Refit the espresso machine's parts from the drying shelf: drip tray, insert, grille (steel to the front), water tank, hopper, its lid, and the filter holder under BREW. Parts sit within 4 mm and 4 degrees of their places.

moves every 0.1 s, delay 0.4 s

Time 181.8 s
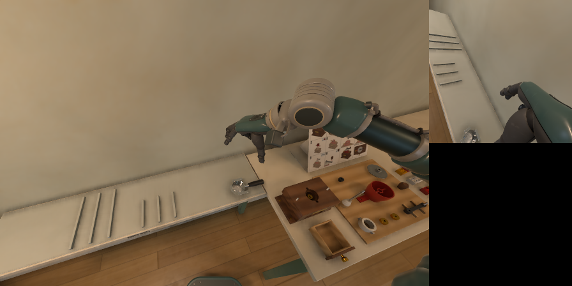C547 R520589328498600500422498563096t515488623i523606624m506606625r490540566l478539560e610558278 E500547

hold
hold
hold
hold
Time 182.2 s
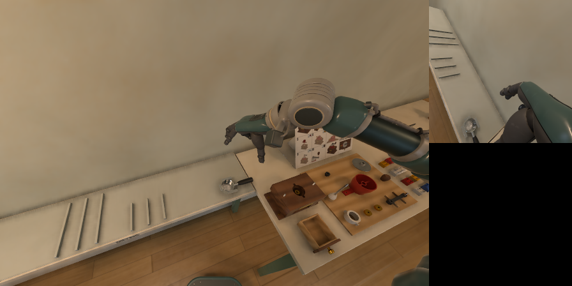C547 R520589328498600501422498563096t515488623i523606624m506606625r490540566l478539560e611558277 E500547

hold
hold
hold
hold
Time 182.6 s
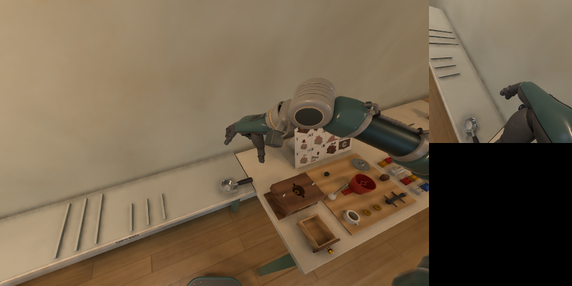C547 R520589328499600500422499563096t515488623i523606624m506606625r490540566l478539560e613558277 E500547

hold
hold
hold
hold
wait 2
